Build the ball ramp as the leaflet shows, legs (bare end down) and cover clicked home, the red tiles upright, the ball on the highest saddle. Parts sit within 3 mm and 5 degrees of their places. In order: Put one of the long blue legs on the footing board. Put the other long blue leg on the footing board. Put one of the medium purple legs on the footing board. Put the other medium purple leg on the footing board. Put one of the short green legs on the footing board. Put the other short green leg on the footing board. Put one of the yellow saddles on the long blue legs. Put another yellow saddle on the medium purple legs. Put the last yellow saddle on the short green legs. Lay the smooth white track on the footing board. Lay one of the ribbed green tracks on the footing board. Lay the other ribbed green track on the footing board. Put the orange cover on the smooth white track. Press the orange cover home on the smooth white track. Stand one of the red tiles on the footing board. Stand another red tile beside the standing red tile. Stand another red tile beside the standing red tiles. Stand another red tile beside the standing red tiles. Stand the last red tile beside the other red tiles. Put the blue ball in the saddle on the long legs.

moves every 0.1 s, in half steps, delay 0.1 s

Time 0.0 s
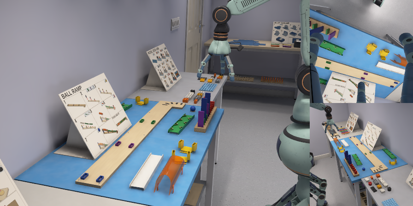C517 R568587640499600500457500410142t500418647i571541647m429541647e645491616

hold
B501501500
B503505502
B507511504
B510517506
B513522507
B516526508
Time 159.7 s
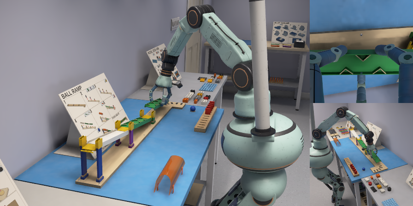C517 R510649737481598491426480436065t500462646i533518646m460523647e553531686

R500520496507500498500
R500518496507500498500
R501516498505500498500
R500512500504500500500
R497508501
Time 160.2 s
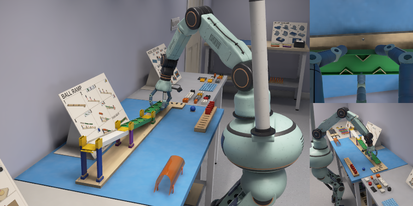C517 R510654737483598496426485435065t500462646i533518646m460523647e551532685

R493504502t500503500m514494498
R495504502501500498500
R497504501
R498506499501500498500
R498506499500500496500t500501500i494502499m512494498
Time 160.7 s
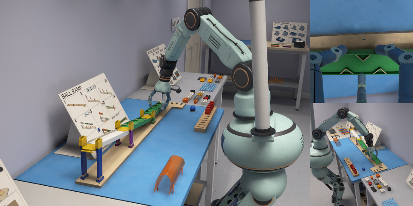C517 R509656737484599497426486435065t500462646i533518646m460524647e550533686

R497504501495500490500i495502499m511494498
R497502501495500485500i496502499m510495498
R498502499496498483500t500500499
R499502497496498488500
R498500499498500493500t500502499i494501499m512494498
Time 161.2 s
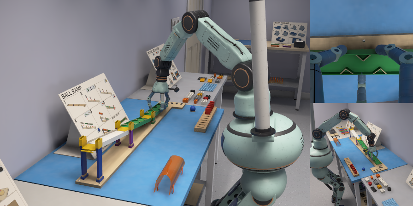C517 R509657737495600494425492434066t500461646i534519646m460524647e548537686

R500500500499500497500t500504500i491500499m516492497
Rt500505499i490499498m517491496
hold
Rt500503499i493500499m512494498
Rt500501500i498500500m504498500
Rt500499500i501501500m499501500
Rt500496500i503502500m497502500
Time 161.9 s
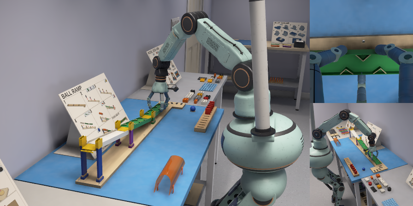C517 R509657737497600493425493434066t500462646i534518646m460524647e547538686

Rt500494500i504503500m496502500
Rt500486500i512509500m491505499
Rt500489501i510507501m493503500
Rm498500500
Rm502498500
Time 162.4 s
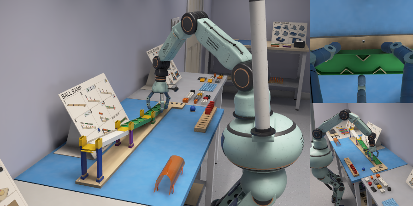C517 R509657737497600493425493434089t500449646i544525647m452528646e547538686

hold
hold
hold
R500482496t500496500i504502500m497502500
R501462485
R501452458
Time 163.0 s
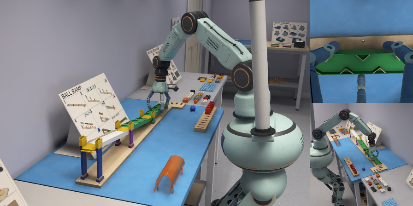C517 R509656736497600493425493434090t500447647i546526647m454527646e547537686

R502456428
R504464407501500498500
R505474399
R505478397501500498500
R505478397
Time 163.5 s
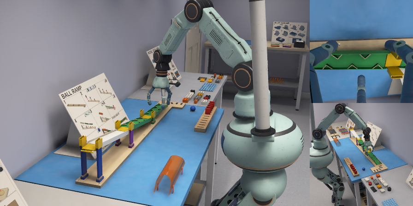C517 R509645717497600494425494434097t500444647i549528647m451528646e549521673

R503482396
R503486396500498500500
R505492397
R506498395501500498500
R505500393
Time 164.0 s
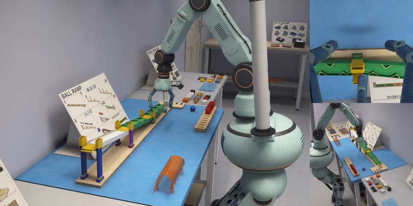C517 R511641689497600496425495434097t500444647i549528647m451528646e552510656

R502500394
R503502396498498499500
R504502394
R504500394501500498500
R504500394
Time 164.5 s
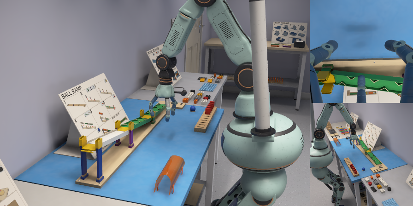C517 R512642660498600496425496433097t500444647i549528647m451528646e554505643

R503502396
R503502396500498500500
R503500396
R504500394
R502502394498500499500
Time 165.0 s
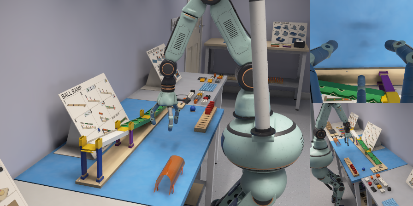C517 R514642631498600498426498433097t500444647i549528647m451528646e554502631

R504502394
R504502394501500498500
R502502396
R500502393
R502502394
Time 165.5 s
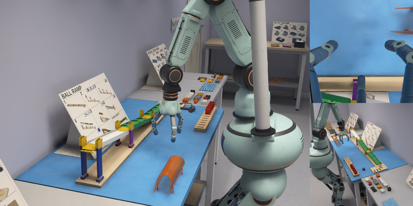C517 R515642602499600499426499433097t500444647i549528647m451528646e553503618

R502502396500498500500
R502504394
R502504394
R502504396499500497500
R502502400
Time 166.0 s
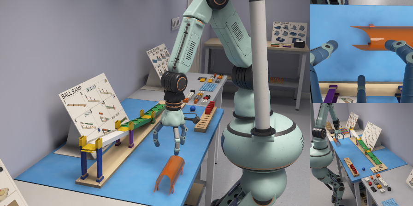C517 R516643573499600500426499433097t500444647i549528647m451528646e551507604

R503502409500500500500
R502502428
R502502451
R500502477
R498500493
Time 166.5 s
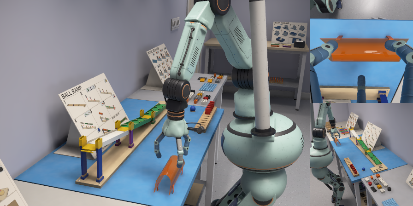C517 R517643552500600501426500433097t500444647i549528647m451528646e550511592

hold
hold
R499514502
R499526502
R500532500
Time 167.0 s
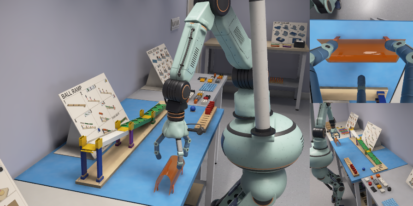C517 R517644551500600500426500433097t500444647i549528647m451528646e549512591

R500532500
R500530500
R499530502
R499530502
R502526501
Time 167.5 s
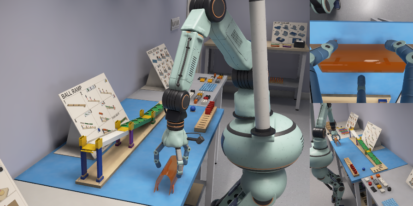C517 R517653551500600500426500432097t500444647i549528647m451528646e545517587

R501514498
hold
R500500500
Rt500507500i495498500m505497500
Rt500513500i490495500m511494500
